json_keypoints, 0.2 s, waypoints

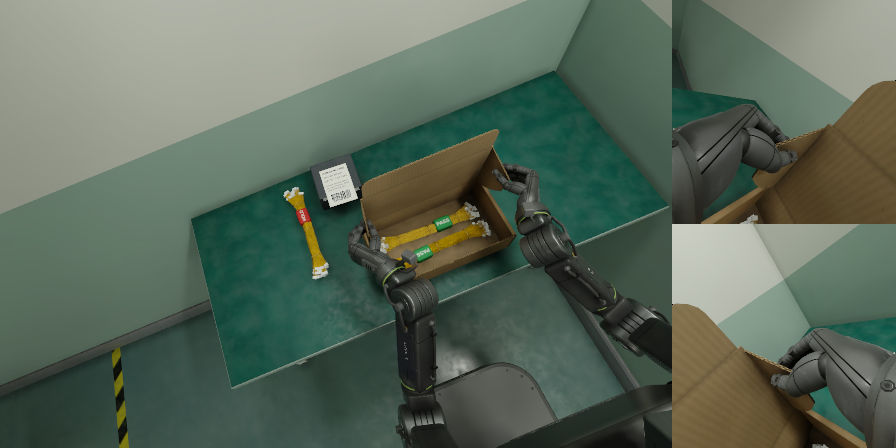R 589 -158 199, 89 36 -27, 37 -93 0, 0, tips 14 32 104, 18 43 105, 4 43 105, -10 43 101, -23 58 92. L 591 164 199, 89 -36 -27, -37 -93 0, 0, tips 14 -31 104, 17 -42 105, 4 -43 103, -11 -42 102, -23 -58 92. Base. Camera 258 233 1002, 41 -1 -91, -35 -93 -14
{"right": {"points": [482.2, -200.7, 232.2, 585.5, -148.3, 199.4, 593.0, -166.8, 199.4], "thumb": [13.6, 31.7, 103.7], "index": [17.5, 43.0, 104.6], "middle": [3.8, 42.9, 104.9], "ring": [-10.1, 42.8, 101.1], "little": [-22.8, 57.8, 91.8]}, "left": {"points": [484.0, 207.2, 232.2, 587.5, 155.1, 199.3, 594.9, 173.7, 199.3], "thumb": [13.5, -31.3, 104.0], "index": [17.4, -42.1, 105.4], "middle": [4.0, -42.6, 103.5], "ring": [-10.5, -41.6, 102.2], "little": [-23.0, -58.1, 92.0]}, "base": [0.0, 0.0, 0.000]}

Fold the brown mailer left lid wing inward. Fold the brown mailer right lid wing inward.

{"right": {"points": [479.5, -187.3, 231.7, 583.4, -135.9, 199.1, 590.6, -154.5, 199.1], "thumb": [14.6, 44.9, 98.2], "index": [16.9, 35.1, 101.3], "middle": [4.1, 38.1, 102.8], "ring": [-10.3, 42.6, 101.3], "little": [-23.5, 58.4, 91.7]}, "left": {"points": [482.0, 196.8, 232.3, 585.9, 145.5, 199.5, 593.2, 164.1, 199.6], "thumb": [14.5, -48.1, 97.0], "index": [17.2, -36.5, 102.2], "middle": [4.0, -40.7, 102.7], "ring": [-9.9, -38.4, 100.4], "little": [-22.6, -58.0, 91.9]}, "base": [-0.3, -0.6, 0.000]}
